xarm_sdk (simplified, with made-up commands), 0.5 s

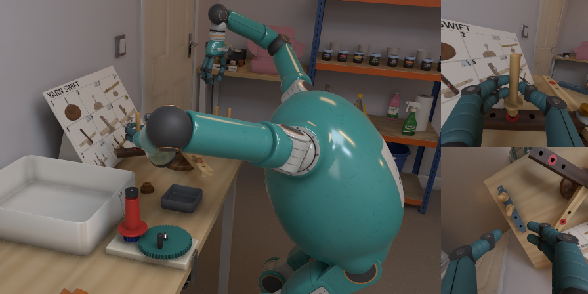R 419 -320 237, 1 1 -100, 41 91 1, 42, tips 0 -30 145, 12 29 147, -12 29 147. L 560 47 144, 64 -77 -4, -77 -63 -2, 11, tips 0 13 146, 12 -15 146, -12 -14 146. Base. Camera 22 1222 617, 21 -90 -38, -97 -25 6
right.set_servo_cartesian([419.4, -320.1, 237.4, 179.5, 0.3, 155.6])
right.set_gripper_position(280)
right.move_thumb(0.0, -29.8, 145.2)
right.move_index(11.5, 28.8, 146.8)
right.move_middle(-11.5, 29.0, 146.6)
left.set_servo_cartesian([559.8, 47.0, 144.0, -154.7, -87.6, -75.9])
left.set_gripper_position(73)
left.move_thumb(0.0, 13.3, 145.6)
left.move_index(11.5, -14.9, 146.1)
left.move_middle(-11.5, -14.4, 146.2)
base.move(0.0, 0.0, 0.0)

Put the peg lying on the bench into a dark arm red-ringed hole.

right.set_servo_cartesian([419.5, -320.2, 237.0, 179.5, 0.3, 155.6])
right.set_gripper_position(283)
right.move_thumb(0.0, -29.5, 145.1)
right.move_index(11.5, 28.6, 146.7)
right.move_middle(-11.5, 29.4, 146.6)
left.set_servo_cartesian([559.7, 46.7, 133.0, -153.8, -87.6, -76.7])
left.set_gripper_position(0)
left.move_thumb(0.0, 1.8, 141.2)
left.move_index(11.5, -5.2, 142.5)
left.move_middle(-11.5, -4.4, 142.2)
base.move(-0.1, -0.2, 0.0)
